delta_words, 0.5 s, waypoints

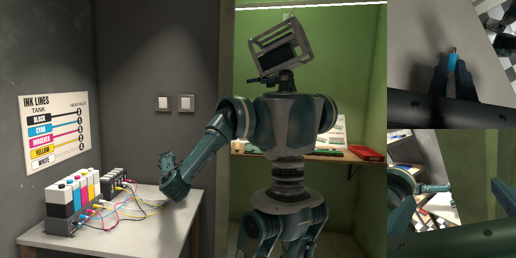R 323 6 1389, -89 14 -44, -45 0 90, 110. L -51 534 1173, 31 92 26, 61 2 -79, 12. Base. Camera 570, 0 18 98, 100 -1 0

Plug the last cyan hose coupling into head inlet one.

R right 0 L left 26 up 65 away 29 tipnear 4 ccw 25 tipleft 11 close 12 B500500500
